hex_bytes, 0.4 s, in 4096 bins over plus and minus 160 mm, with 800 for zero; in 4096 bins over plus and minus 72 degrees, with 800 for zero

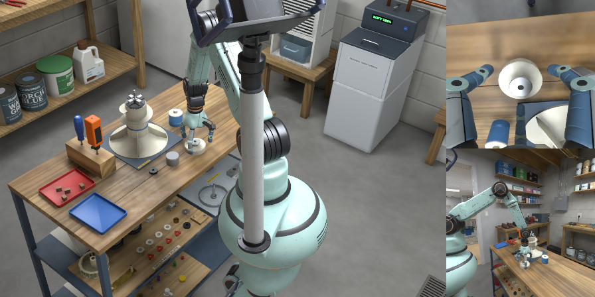R -67 1229 1564, 0 100 0, -96 0 -30, 101, tips 0 -59 147, 51 29 147, -51 29 147. Base. Camera 2045, 2 63 78, 100 -3 0

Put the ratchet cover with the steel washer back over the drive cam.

7F67FE8BE8008008006A380083A8007B87DA8008487D4800800800800
